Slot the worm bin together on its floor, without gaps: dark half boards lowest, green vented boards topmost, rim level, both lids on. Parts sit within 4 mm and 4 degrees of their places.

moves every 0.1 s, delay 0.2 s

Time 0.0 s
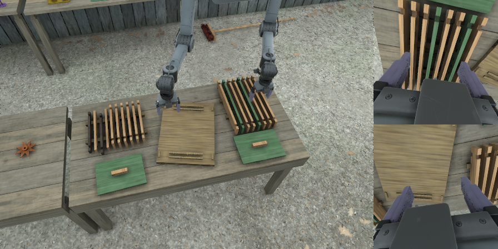C555 R475782469500600500402500481094e500736555 L607793499500600500402500481094e625739588

hold
B499496500
B498486500
B496473500
B493460500
B492450501
B491444501
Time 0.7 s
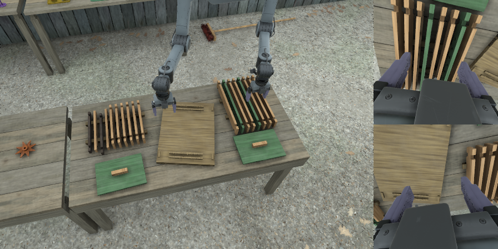C555 R465783468500600500402500481094e489736555 L596793499500600500402500481094e614739588

B490440501
B490440501
B491443500
B492450500
B493459501
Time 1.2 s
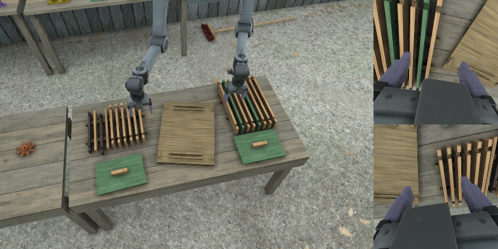C555 R432782467500600500402500481094e457736554 L564793498500600500402500481094e581739587

B495471501
B497484500
hold
hold
hold
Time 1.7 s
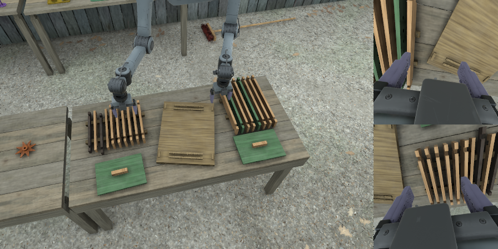C555 R418782467500600500402500481094e443736554 L549793498500600500402500481094e567739586

hold
hold
hold
hold
R490502502 L504498503496502500500
R479505503 L509497507492503499500
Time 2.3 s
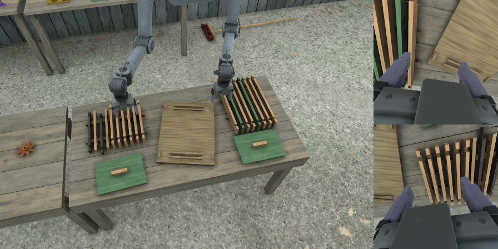C555 R419782467500600500402500481094e443736554 L550793498500600500402500481094e568739587

R467510506 L514496512488504498500
R458512507 L518494514484506498500
R452512507 L519493516483507498500
R451512508500500500460 L519493516483507498460
R451512507500500500460 L519492514482507498460
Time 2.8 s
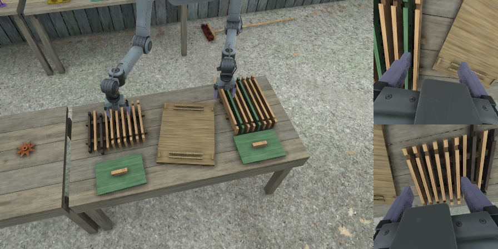C555 R403787470500600500402500481094e437735552 L557790503501598479401499489094e577742605

R451512507499500501460 L518492514483507498460
R453512508 L514494512487505499500
R456511507 L510496508491504499500
R465508504500500500460 L505497503496502499460
R477505503500500500460 L501499500499500500460
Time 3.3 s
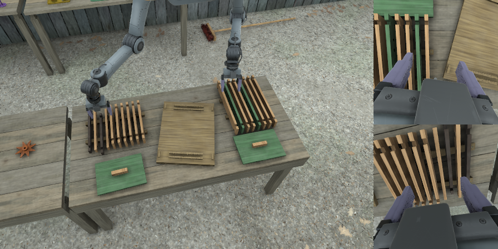C555 R376794475500600500402500481077e425730549 L566787510499588452400500501072e585739626

R489503501500500500466 L500500500500500500468
L500501501500500500500
hold
hold
hold
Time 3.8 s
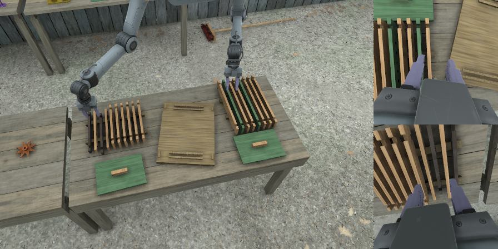C555 R368796476501600500402501481037e421727547 L567786511499586450400500502029e585739627

hold
R500502500 L500501500
R500506500e501507501 L500506500e499506500
R500512501e501515501 L500513500e499514500
R501519501e501520501 L500518500e499520500
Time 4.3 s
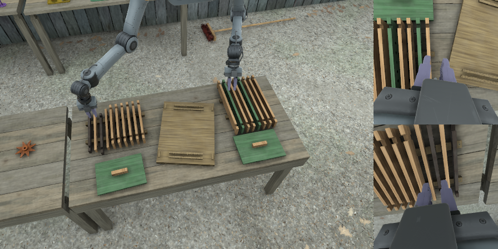C555 R368797476500600500402500481021e421728547 L567787510499586450400500502022e585740627

R500523500e500521500 L501522500e500521500
R500526499e499521500 L500526500e501521500
R500525500e499521500 L500525500e501521500
R500522500e500521501 L500522500e500521500
R500520500e500521501 L500520500e499521500
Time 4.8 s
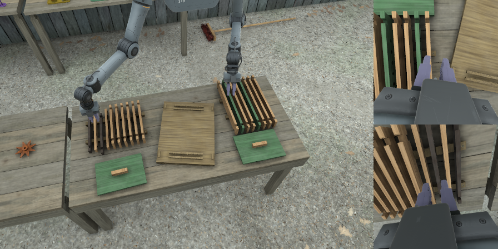C555 R368810476500600500402500481021e421740547 L567800511499586450400500502022e585751627

R500519500e500521501 L500520500e499521500
R499521500e500521500 L500521500e500521500
R499521500e501521500 L500521500e500521500
R500521500e501521500 L500521500e500521500
R500520500e500521501 L500520500e500521500
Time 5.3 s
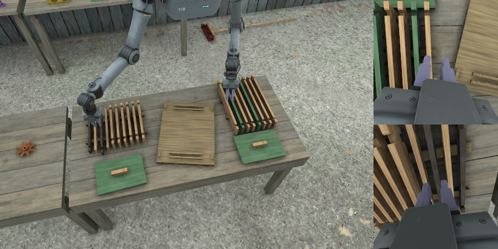C555 R368822476500600500402500481021e421751547 L567812511499586450400500502022e585763627

R500521500e500521501 L500521500e500521500
R500520500e500521501 L500520500e500521500
R501517500e501522501 L500517500e500521500
R500511500e501519501 L500511500e499518500
R500505500 Le499508500
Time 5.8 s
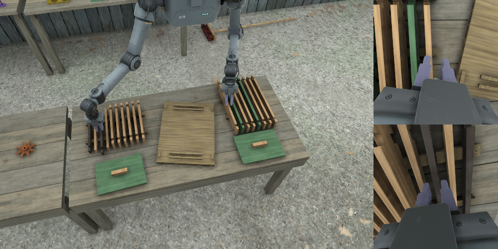C555 R368832476500600500402500481021e421763548 L567823511499586450400500502022e585774627

hold
hold
hold
hold
R500509500500501501500
R500518500
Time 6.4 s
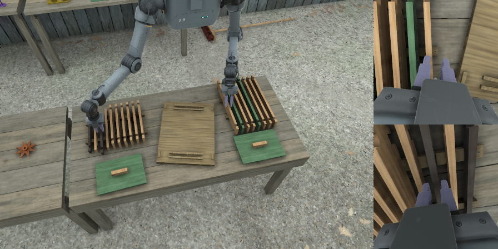C555 R368834476500600500402500481021e421765548 L567824511499586450400500502022e585776627

R500521501
R500518500
R500510500
R500503500
hold
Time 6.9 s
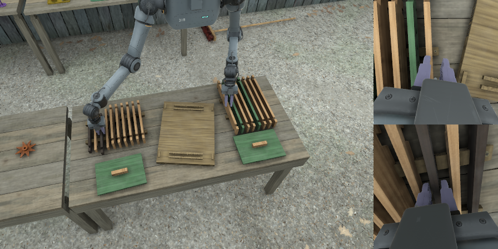C555 R368842476500600500402500481021e419764547 L567824511499586450400500502022e585776627

R500500500500500500478
hold
hold
hold
hold
hold
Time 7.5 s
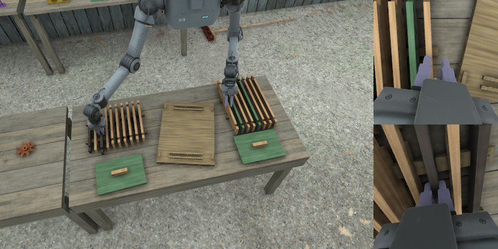C555 R368842476500600500402500481013e419764547 L567824511499586450400500502022e585776627

R500499500
R500490500
R501479500
R505466502500498500500
R512458504500496500500
R524462509500494500500
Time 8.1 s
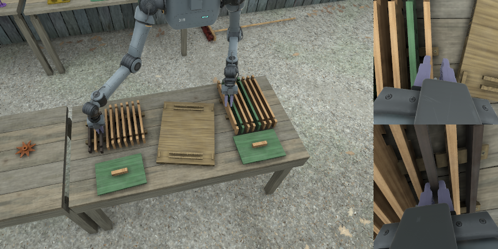C555 R369833476499600499402499480013e422766549 L567824511499586450400500502022e585776627

R535471513501491500500
R543484516501488499500
R546495517500487499500
R548500518500487500500
R549501518501487500500
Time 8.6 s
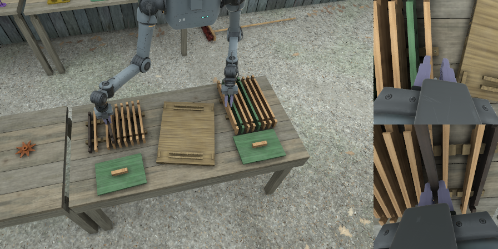C555 R388820482499600499407499463013e437774558 L567824510499586450400500502022e585776627

R550501518501486499500
R549501518500486499500
R549501518500487500500
R549500518501487500500
R549500517500486499500
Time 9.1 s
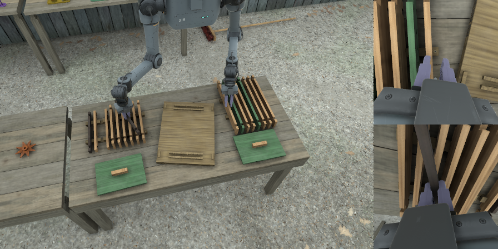C555 R415820492499600499420499441013e453779573 L567824511499586450400500502022e585776627

R549500517500486499500
R549500518500487500500
R549500518500487500500
R549501518501487499500
R547501517501487499500
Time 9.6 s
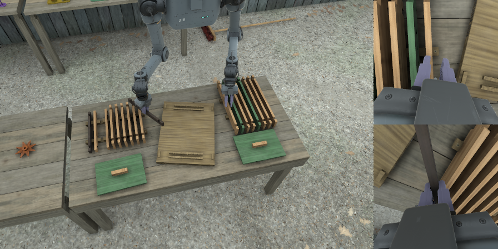C555 R442820501499600499437499422013e461779588 L567824511499587450400500502022e585776627

R541501514500489500500
R535502513500490500500
R536504513500489499500
R542507515500488499500
R547509517500488500500
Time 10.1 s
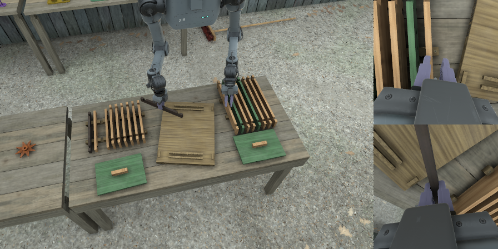C555 R465821509500600499456499410013e462778597 L567824511499586450400500502022e585776627

R548509517500487500500
R547510517500487499500
R546511517501487499500
R544513516501488499500
R540515514500489500500
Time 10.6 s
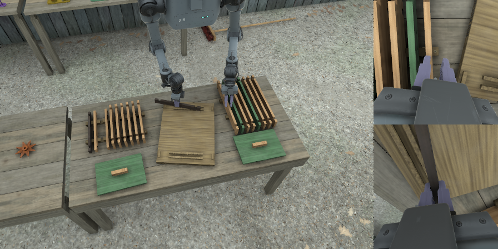C555 R491826518500600499479499402013e455778598 L567824511499586450400500502022e585776627

R529516510500492500500
R516515506500496499500
R506509502500498499500
hold
R500500499
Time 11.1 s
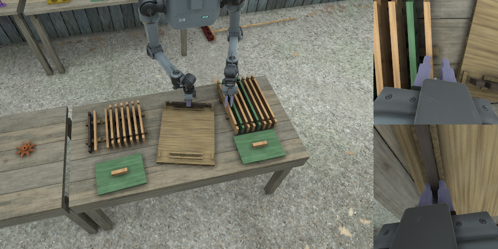C555 R505834523500600500492500400013e451779593 L567824511499586450400500502022e585776627

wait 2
R500500500
R500502500
R500507500
R499509500
R499508500
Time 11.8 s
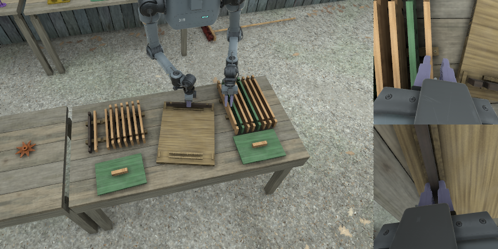C555 R505835522500600500492500400013e451779592 L567824511499586450400500502022e585776627

R500507500
R500507500
R500505500
hold
hold
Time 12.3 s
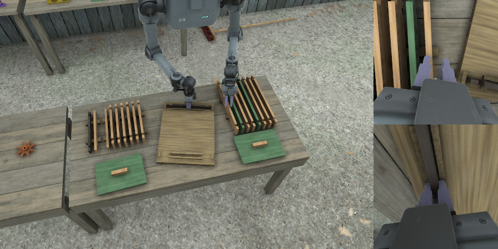C555 R505839523500600500492500400013e449779591 L567824511499586450400500502022e585776627

R500503500500500500511
hold
hold
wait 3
R500494499
R500483500
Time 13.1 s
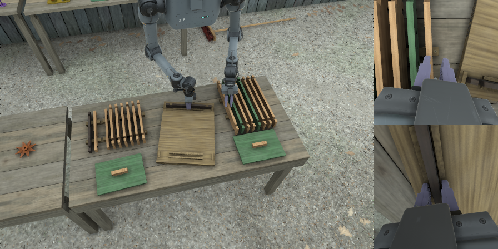C555 R505840523500600500492500400024e449779590 L567824511499586450400500502022e585776627

R499472499
R497465498500501500500
R486467492500503500500
R471475482500506500500
R460485475499509500497
